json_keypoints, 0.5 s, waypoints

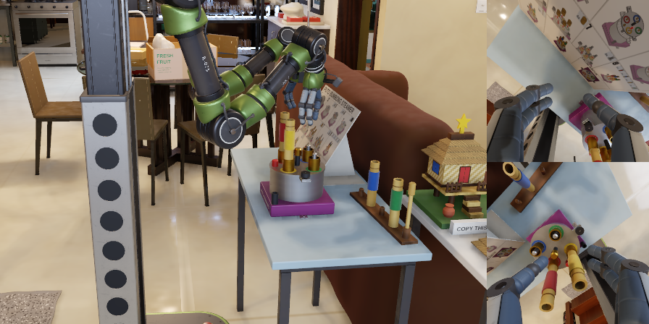R 458 19 1061, -4 -5 -100, -51 -86 7, 59, tips 0 -38 145, 12 38 146, -12 37 147. L 490 359 1010, 0 1 -100, 70 -72 -1, 45, tips 0 32 146, 12 -30 147, -12 -31 147. Base. Camera 103 -1560 1501, 9 94 -34, 100 -9 1
{"right": {"points": [462.9, 25.4, 1180.3, 478.6, 52.6, 1057.9, 438.3, -14.7, 1063.1], "thumb": [0.0, -38.2, 145.0], "index": [11.5, 37.5, 146.3], "middle": [-11.5, 37.4, 146.6]}, "left": {"points": [489.8, 357.8, 1129.6, 512.8, 335.8, 1009.4, 467.3, 382.5, 1009.8], "thumb": [0.0, 31.8, 145.7], "index": [11.5, -30.4, 146.9], "middle": [-11.5, -30.7, 146.8]}, "base": [0.0, 0.0, 0.000]}

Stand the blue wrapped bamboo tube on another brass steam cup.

{"right": {"points": [659.9, 27.0, 1090.6, 684.4, 49.8, 968.8, 626.7, -4.4, 972.8], "thumb": [0.0, -38.5, 145.0], "index": [11.5, 37.9, 146.4], "middle": [-11.5, 37.8, 146.6]}, "left": {"points": [489.8, 357.7, 1129.6, 512.8, 335.6, 1009.4, 467.1, 382.5, 1009.8], "thumb": [0.0, 31.7, 145.8], "index": [11.5, -29.9, 146.9], "middle": [-11.5, -31.5, 146.7]}, "base": [0.0, -0.1, 0.000]}
